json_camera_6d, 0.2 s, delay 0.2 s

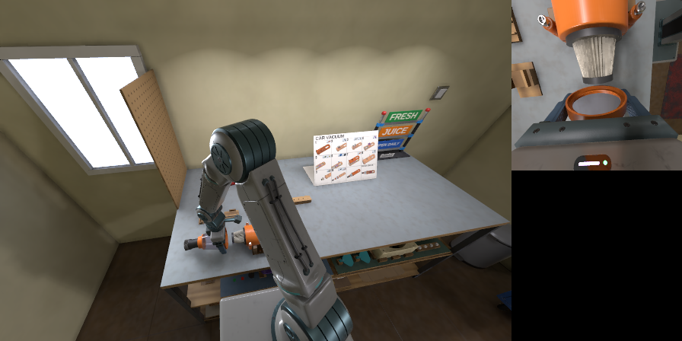R -138 300 735, 10 75 65, 14 64 -75, 89. Base. Head -10 40. Camera 1528, 0 -76 -65
{"arm": {"position": [-0.138, 0.300, 0.735], "rotation": [0.985, -0.167, 0.047, 0.145, 0.640, -0.755], "gripper": 0.089}, "base": [0.000, 0.000, 0.000], "head": [-0.171, 0.701]}

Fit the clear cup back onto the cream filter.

{"arm": {"position": [-0.131, 0.300, 0.734], "rotation": [0.985, -0.160, 0.067, 0.155, 0.637, -0.755], "gripper": 0.079}, "base": [0.000, 0.000, 0.001], "head": [-0.172, 0.701]}
